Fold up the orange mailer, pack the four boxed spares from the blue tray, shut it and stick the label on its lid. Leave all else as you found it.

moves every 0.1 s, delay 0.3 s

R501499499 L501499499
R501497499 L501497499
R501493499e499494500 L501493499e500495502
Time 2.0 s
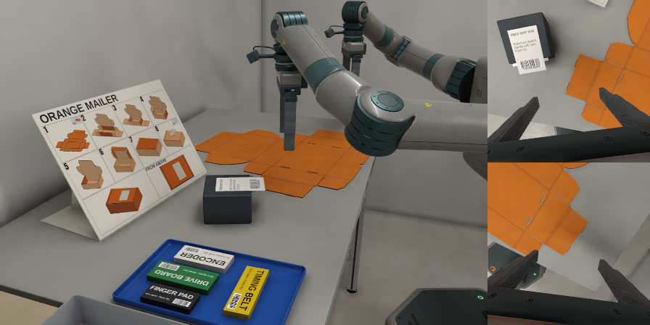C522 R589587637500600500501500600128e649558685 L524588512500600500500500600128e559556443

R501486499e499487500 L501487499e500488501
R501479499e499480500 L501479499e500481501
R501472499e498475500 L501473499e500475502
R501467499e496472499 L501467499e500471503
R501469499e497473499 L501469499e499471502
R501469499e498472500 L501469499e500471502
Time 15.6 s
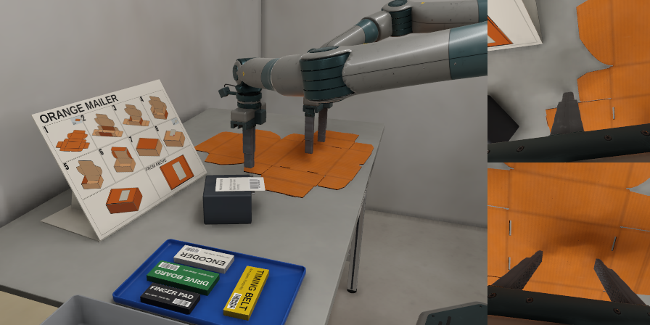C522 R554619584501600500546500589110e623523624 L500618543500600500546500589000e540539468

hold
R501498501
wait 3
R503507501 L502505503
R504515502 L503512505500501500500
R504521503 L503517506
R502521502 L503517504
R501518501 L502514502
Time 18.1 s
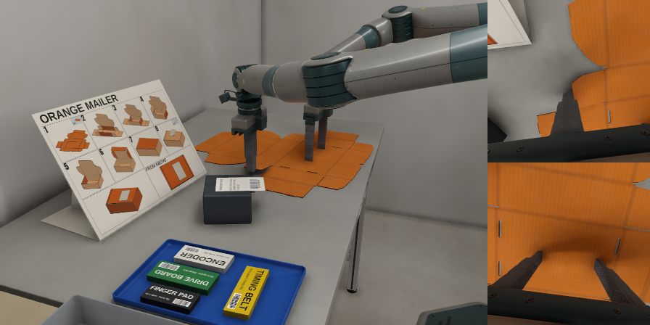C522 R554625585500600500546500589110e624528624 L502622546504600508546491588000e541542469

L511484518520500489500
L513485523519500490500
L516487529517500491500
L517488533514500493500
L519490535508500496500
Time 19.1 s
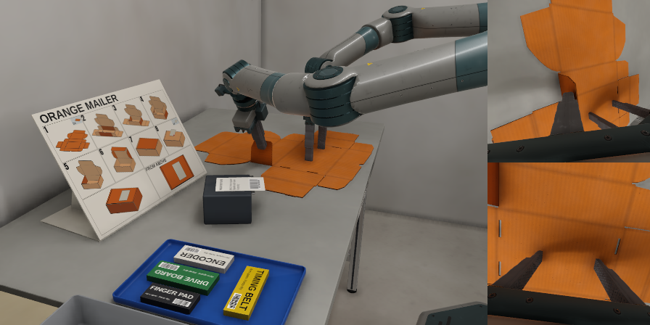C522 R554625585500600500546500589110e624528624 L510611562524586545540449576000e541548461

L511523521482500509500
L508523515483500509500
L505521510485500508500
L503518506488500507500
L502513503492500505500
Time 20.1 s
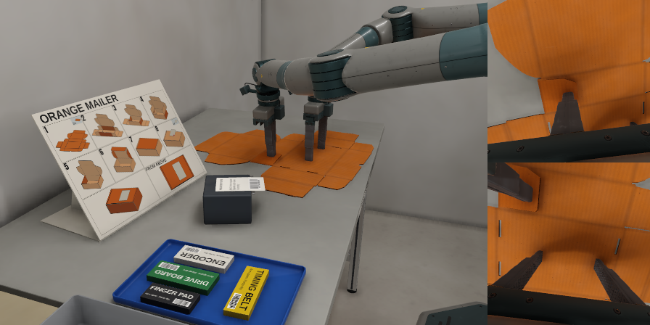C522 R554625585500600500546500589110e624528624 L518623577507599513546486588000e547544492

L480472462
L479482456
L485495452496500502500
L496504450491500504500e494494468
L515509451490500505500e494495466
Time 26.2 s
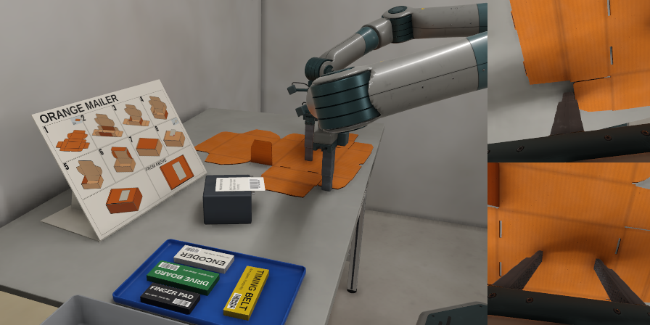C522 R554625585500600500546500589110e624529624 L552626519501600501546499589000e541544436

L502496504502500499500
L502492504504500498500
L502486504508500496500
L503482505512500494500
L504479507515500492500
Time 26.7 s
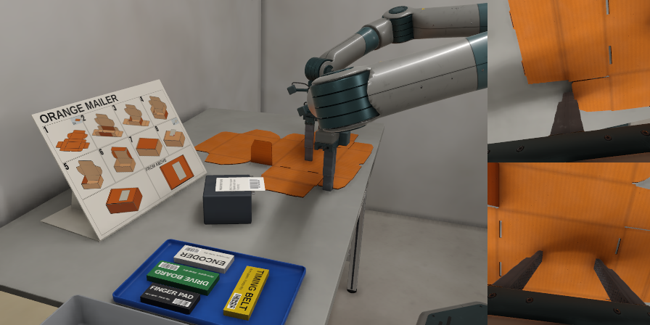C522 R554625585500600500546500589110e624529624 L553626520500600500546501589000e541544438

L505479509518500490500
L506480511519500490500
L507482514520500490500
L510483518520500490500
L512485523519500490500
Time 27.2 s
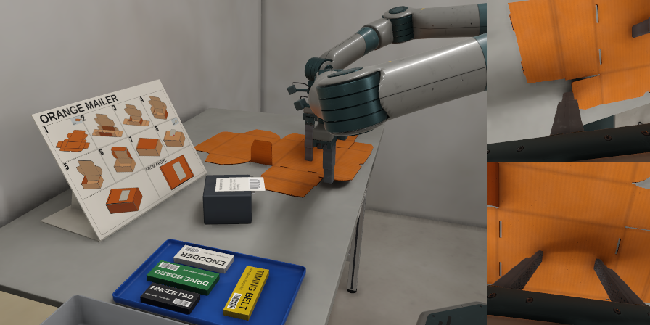C522 R554625585500600500546500589110e624529624 L553619521508599515545483588000e543543427

L515487529517500491500
L517489534514500493500
L518490535508499496500
L519493537502499499500
L520501537495500503500
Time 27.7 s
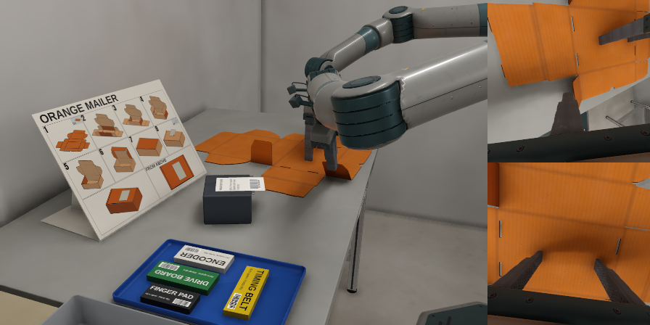C522 R554625585500600500546500589110e624529624 L557613528521590540541455579000e547545417

L519509536490500505500
L517516532486500508500e488501567
L514520527483500509500e490498570
L511523521483500510500
L507523515483500509500
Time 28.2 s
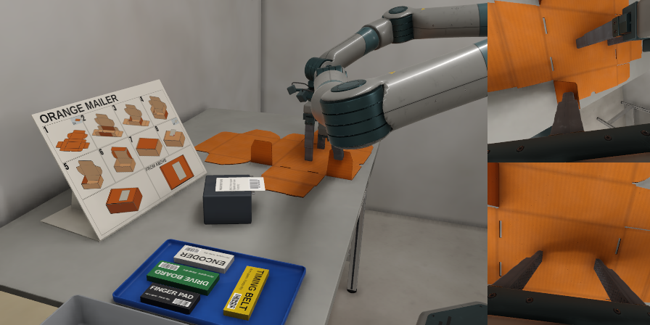C522 R554625585500600500546500589110e624529624 L564612542521589541541454579000e544548430

L505522510485500508500
L503518506487500507500
L502513503
L501504501497500502500
L498487496504500498500
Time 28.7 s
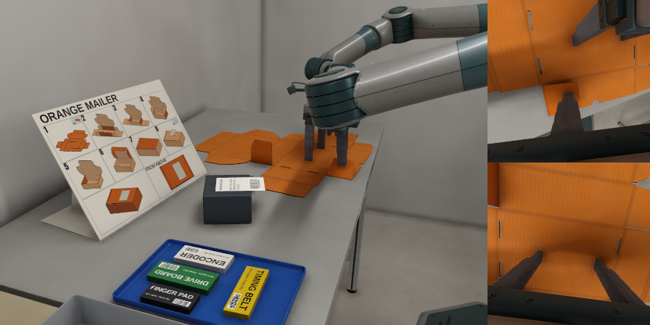C522 R554625585500600500546500589110e624529624 L568620551510598519544478587000e541548456

R502507500 L495472491509500495500
R502489502 L490463480510500495500
R502470507 L485463471507500496500
R501461524e511477514 L481471462e498481449
R502463542500500501472e516479519 L479480458e501483453
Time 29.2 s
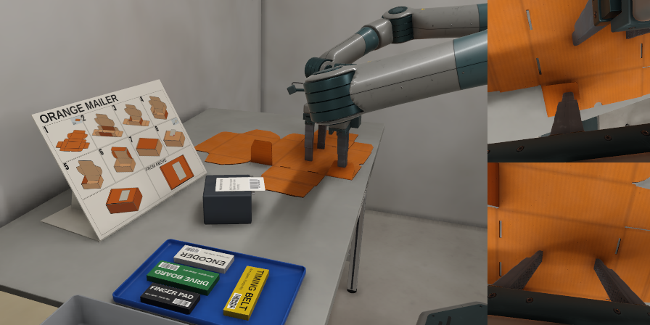C522 R554625585500600500546500589110e624529624 L568620550508598516545481587000e541547458

R503478558e519490521 L474493462495500503500
R501489566499500500460e518499519 L467501472488500506500
R500496569499500500472e518503517 L458504493485500508500
R499499571500500500460e514506513 L454503513484500508500
R498504570e509510508 L457502531487500507500
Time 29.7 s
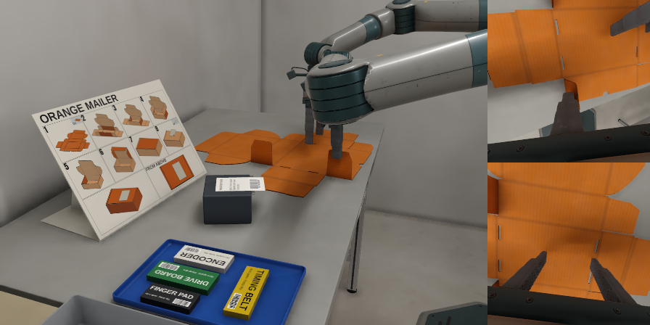C522 R554614596499600500546500589082e629522630 L560609536511597522544475586000e540540438

R497510568501500500486e503515502 L468505542489500506515
R495513567e499518497 L484507550493500504500
R494514563501500500486e493519491 L500510555496500503532
R496511546 L511512558
L516513559500500501540
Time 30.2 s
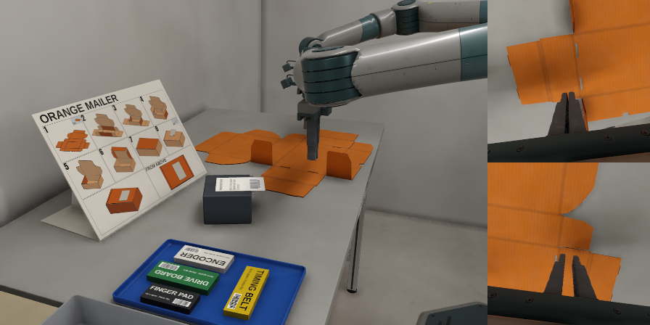C522 R553615624500600499546501589014e635524636 L543611540502600503546496589015e538536454

L517514559501500501540
R501499501501500501500 L517513555501500501533
L512509540
L507504522
hold
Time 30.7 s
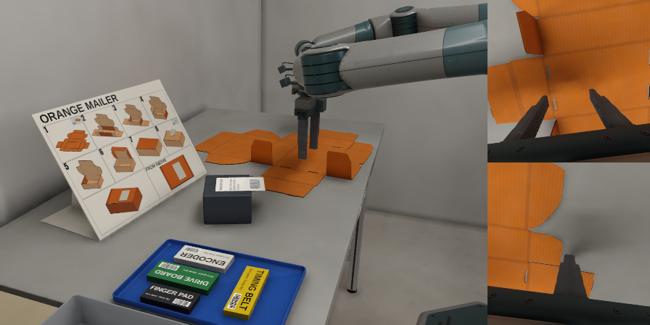C522 R551619641500600499546500589000e633529634 L545616564501600499546500589087e542539479

hold
hold
hold
hold
hold
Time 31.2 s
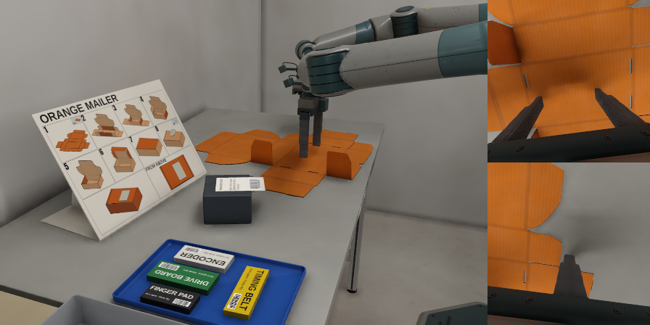C522 R551619641500600500546500589000e634528634 L548619574500600499546500589110e546541490

R500500498 L501499498
L501499497
hold
hold
hold
hold
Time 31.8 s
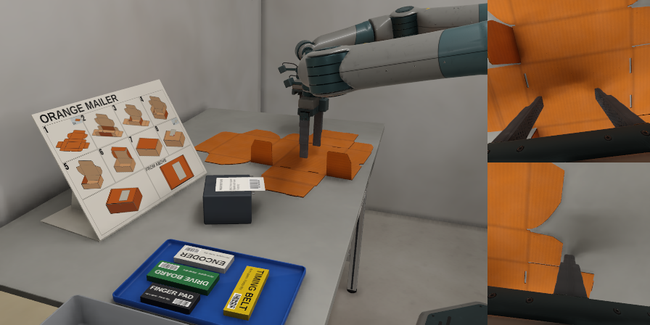C522 R551619641500600500546500589000e634529634 L548619574500600500546500589110e546541489

R500505498 L501507500
R500512497 L501515501
R500516497 L501520501e504509505
R500515497 L501520501
R500513498 L500516500
R501510498 L501513499
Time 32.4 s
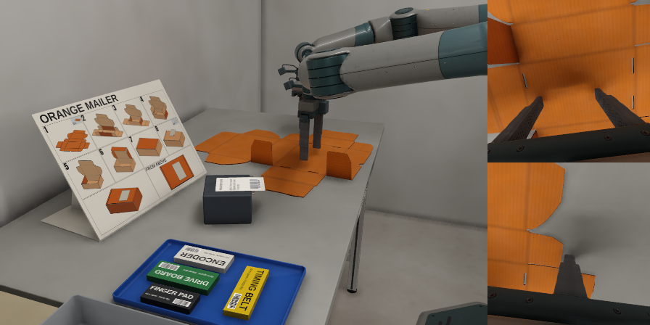C522 R551621641500600500546500589000e633530634 L548621574500600500546500589110e546542489

R500506498 L501510499
R499503497
R497501495
R496501492
hold
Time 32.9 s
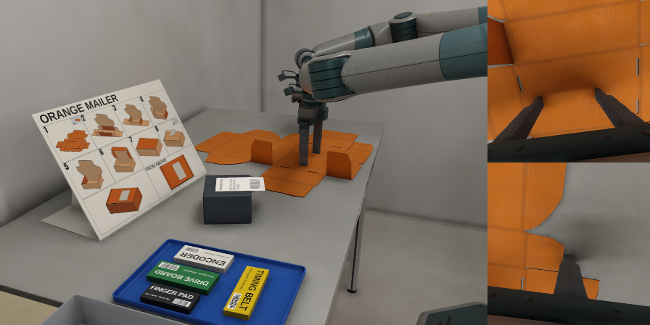C522 R550626640500600500546500589000e632534632 L548625574500600501546500589109e547544490

R497500494499499500500
R498497494497499501500
R498492494495499503500
R497486494492500505500
R497481492489500506500
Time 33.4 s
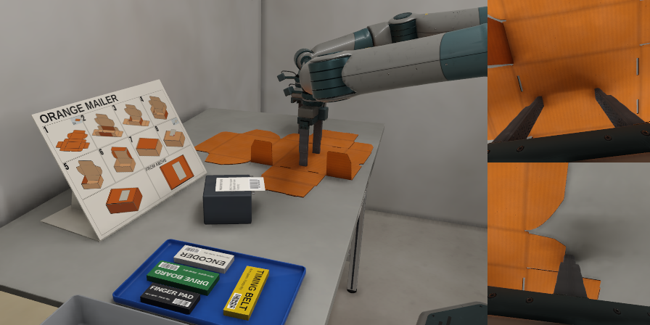C522 R550626639500600501546499589000e631534631 L548625574500600500546500589109e547544490

R496479490485500508500
R495478488482500509500e513501512
R494480486480499510500
R492482484479499511500
R490484480480499511500
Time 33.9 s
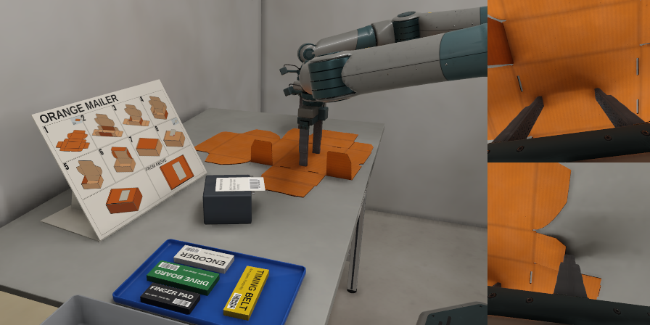C522 R550621639495599491546511588000e635533635 L548625574500600500546500589109e547544490

R488486475480500510500
R485487469483500509500
R483489465486500507500
R482489464492500504500
R482494463499500501500
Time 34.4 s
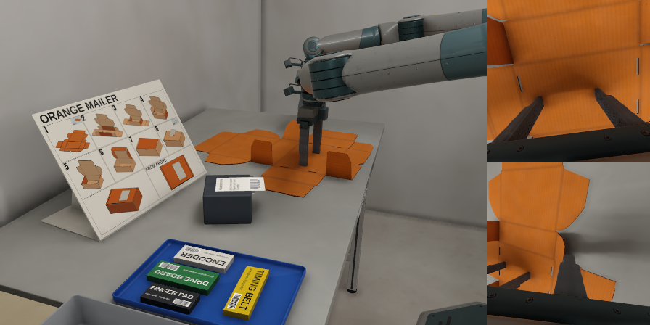C522 R546613632480590462541543581000e641536640 L548625574500600500546500589109e547544490

R482502463505500497500e479492483
R482508465510500495500
R484515468514500493500
R486520473517500492500
R489523479518500491500
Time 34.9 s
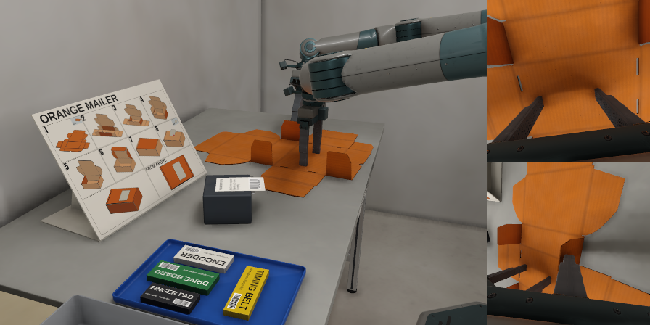C522 R539611618478588457540548578000e638538637 L548625574500600500546500589109e547544490

R492523484517500491500
R495522490515500492500
R497519494513500494500
R499513497508500496500
R501504500
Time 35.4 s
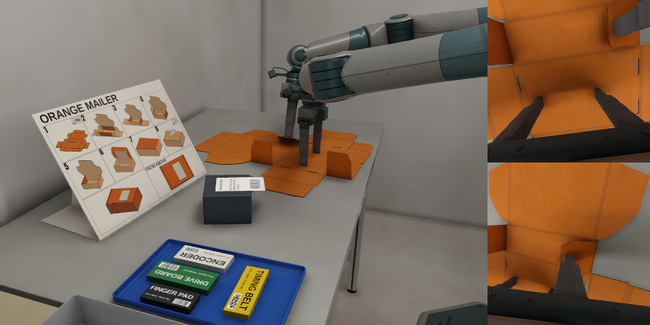C522 R534619608489597478544525586000e626534625 L548625574500600500546500589109e547544490

R503487504496500502500
R506472510491500505500
R511463521490500505500
R516463529493500504500e525484531
R520472538496500502500e524486527
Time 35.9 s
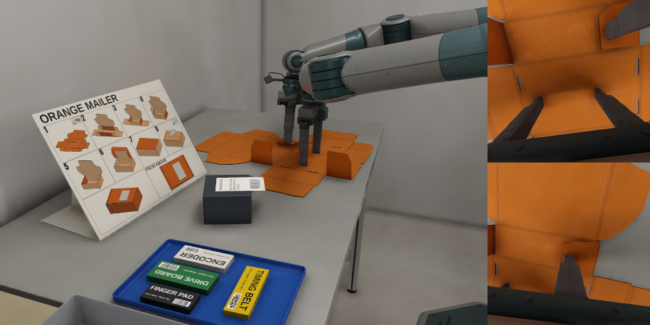C522 R534622607492599485545517588000e621534619 L548625574500600500546500589109e547544490

R524482542499500500500e524490524
R532495540504500497500e523493522
R540503532509500495500e523491522
R549508516510500494500e530489525
R557510500508500495500e535489528
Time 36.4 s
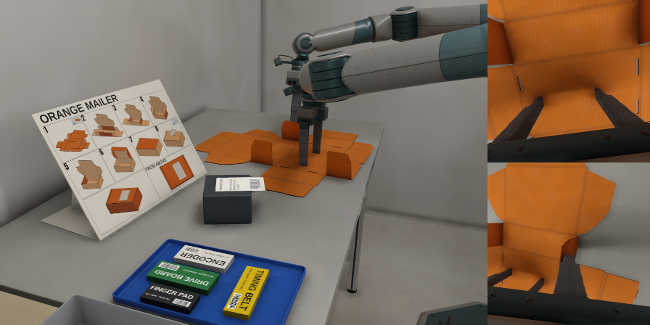C522 R541610621488597478544525586000e632529632 L548625574500600500546500589109e547544490

R562510490506500496500e540489529
R564509485505500497500e540490527
R565509483505500497500e539492524
R564509482504500497500e537492521
R565509482504500496500
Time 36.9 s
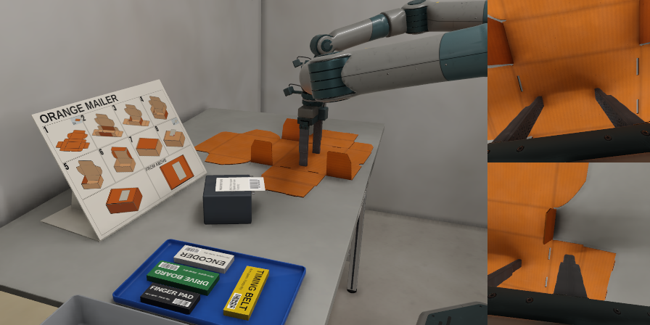C522 R562613625494599489545512588000e645524644 L548625574500600500546500589109e547544490

R564509483504500496500
R564509483504500496500
R561509484504500497500
R544506487503500497500
R525503493
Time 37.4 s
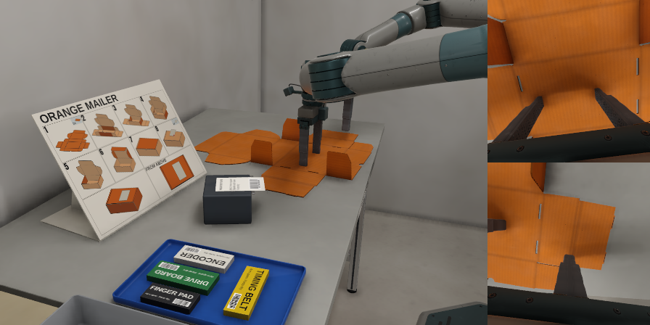C522 R588617619497600496546505589000e661520653 L548625574500600500546500589109e547545490

hold
hold
R500500499
hold
hold
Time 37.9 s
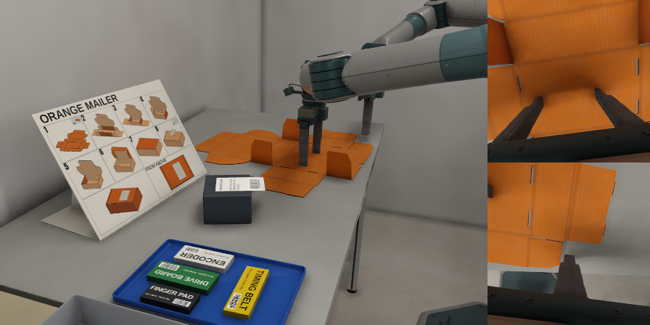C522 R602619615499600500546500589000e669521657 L548625574500600500546500589109e547545490

hold
R499501500
hold
hold
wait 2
R499506499e497501499
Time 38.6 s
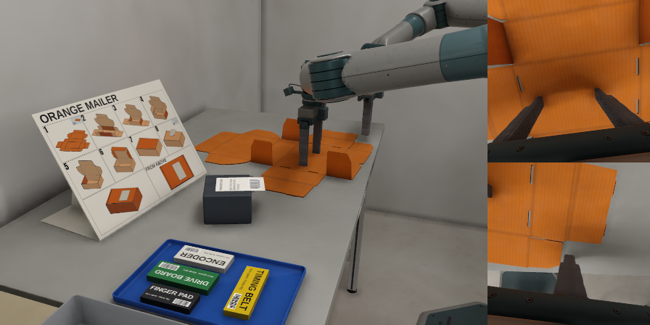C522 R601619615500600500546500589000e669521656 L548625574500600500546500589109e547545490

R499513499e495505498
R499517499e495508498
R499517498e495509498
R500514499
R500511499
R499507498
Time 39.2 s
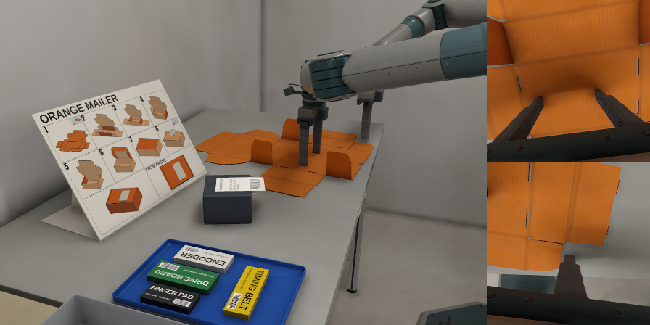C522 R601623615500600500546500589000e668522656 L548625574500600500546500589109e547544490

R498503497
R497501494
R495501491
hold
R497500494
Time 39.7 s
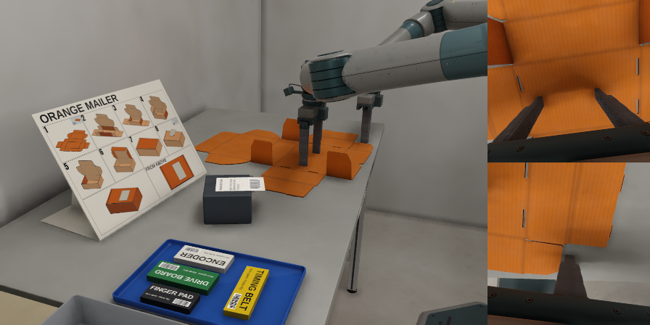C522 R601626615500600500546500589000e667524655 L548625574500600500546500589109e547544490

R498497496498499501500
R498492496495499503500
R498486495492500505500
R497481494488500506500
R496479492485500508500
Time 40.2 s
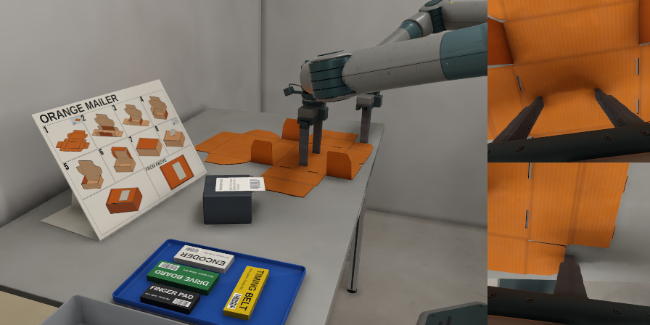C522 R600626613500600501546499589000e665524655 L548625574500600500546500589109e547544490

R495479490482500509500
R494480487481500510500
R493482485480500511500
R490483481480500511500e525511505
R488485477480500511500e519513503 L501510498
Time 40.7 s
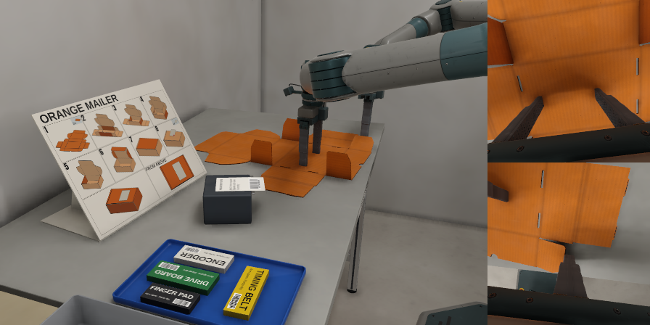C522 R600620612492599485545517588000e676524659 L548625574500600500546500589109e547544490

R485486471482500509500e509512501
R483488468486500507500
R482489465
R481494463499500501500
R481501462505500498500
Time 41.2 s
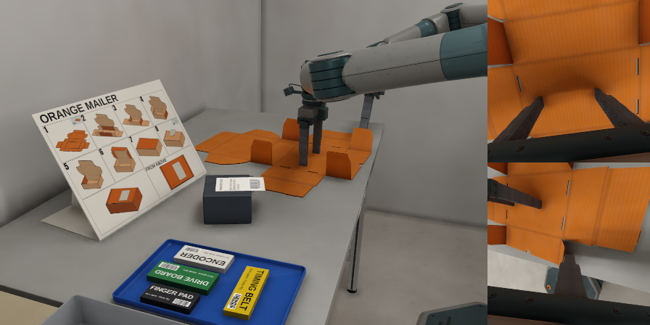C522 R596613605479589460541545579000e686528661 L548625574500600500546500589109e547544490

R481508464510500495500
R484516468514500493500e439488480
R486521472517500491500e435490475
R489523479518500491500e438489473
R492523484517500492500e443495471
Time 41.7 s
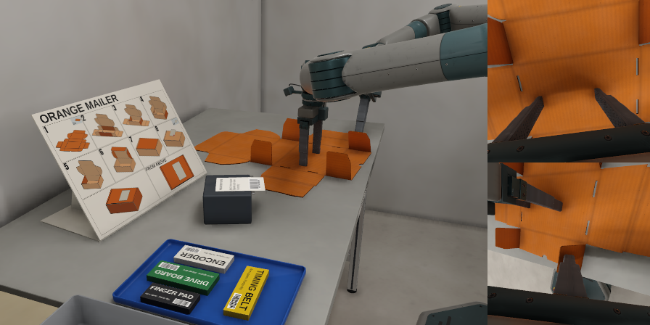C522 R589612591479588458540547579000e675528658 L548625574500600500546500589109e547544490

R494521490515500493500
R497519494513500494500
R498513497509500496500
R500504499504500498500
R502487504496500502500
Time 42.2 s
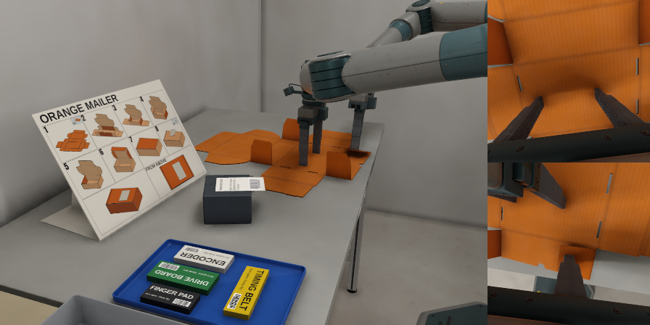C522 R584621582491598482545520587000e651525648 L548625574500600500546500589109e547544490

R505472509491500505500 L501508498
R511463520490500505500 L501500498
R516463529493500504500 L500492500
R521472538496500502500 L495490511
R524482541499500500500e543490519 L490490524500499500510
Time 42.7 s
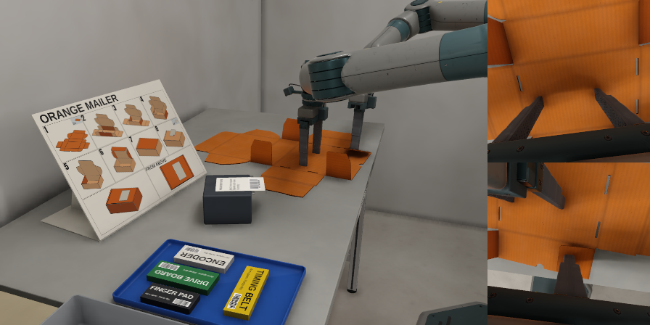C522 R585618583490598482545521587000e650524647 L548625574500600500546500589109e547544490

R532496536506500497500e526489510 L486494535
R539508525513500493500 L485498537500500500508
R546516504517500491500 L489506527498500502500
R546519483517500490500 L493512514497500503500
R529526466514500493500 L498517504495500504500e517506523
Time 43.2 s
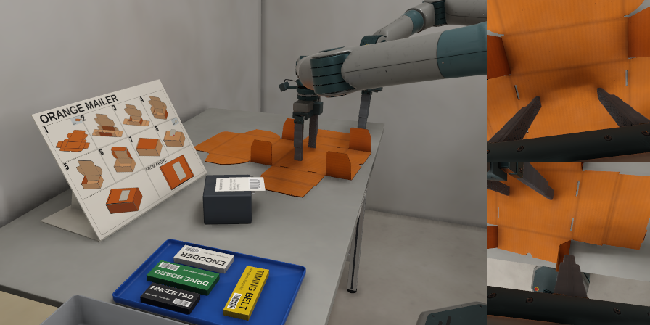C522 R594610598489597480544523587000e668519656 L545623582500600500545500589128e549543496

R509531460509500495500 L500519499495500503500e515506520
R496526469 L500520498495500503500
R494517483
hold
hold
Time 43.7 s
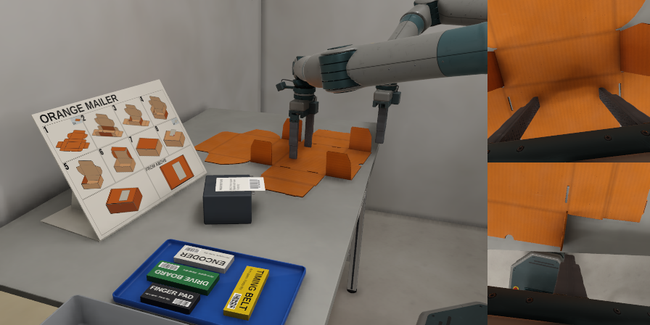C522 R607620590499600499546501589000e658518652 L543625588498600497545504589126e555543507

hold
hold
hold
hold
R500500503
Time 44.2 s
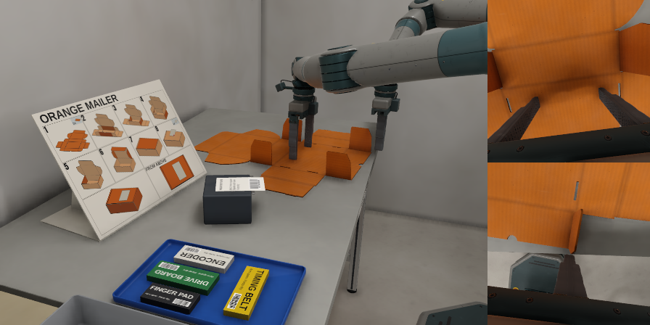C522 R605622587500600500546500589000e653521649 L543625588499600499546502589125e555544506

hold
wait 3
R496500502
R492499503
R490496504
R491492504
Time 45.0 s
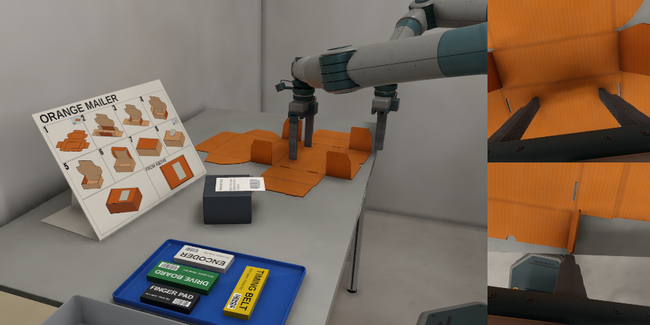C522 R605622587500600500546500589000e653521649 L543625588499600499546501589125e554544506

R492488504
R493485504
R492483506
R489482507
R486481508
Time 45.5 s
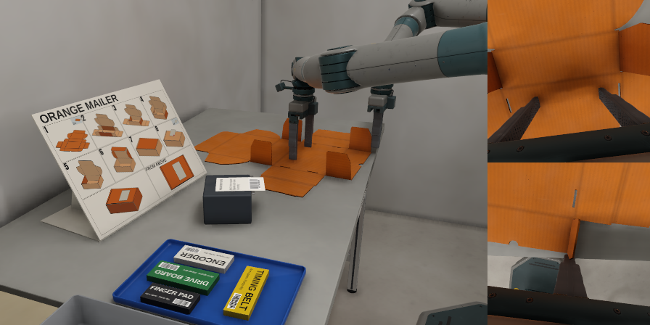C522 R603620588500600500546500589000e653520649 L543625588499600499546501589125e554544506

R483481509
R480482511
R477483513
R474485514
R473488515e493491495
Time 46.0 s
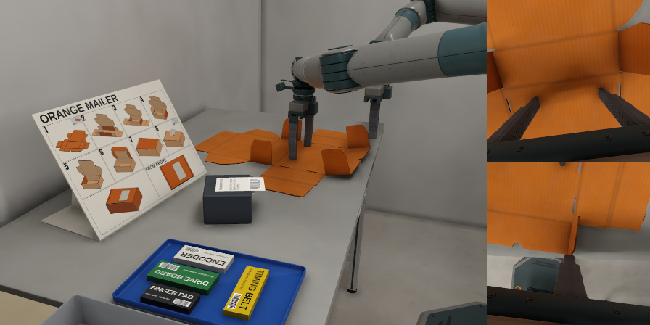C522 R600614590501600499546500589000e653516649 L542625588499600499546502589126e555544507

R471492516
R470496517
R470500516
R471503516
R473506515
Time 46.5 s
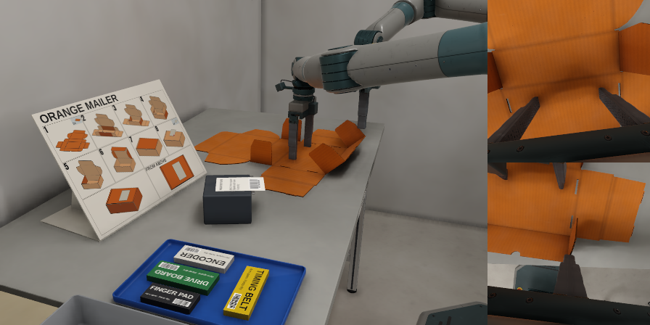C522 R592606594501600499546500589000e651512647 L542625588499600499546501589126e555544507

R476508514
R481508511
R486507508
hold
hold
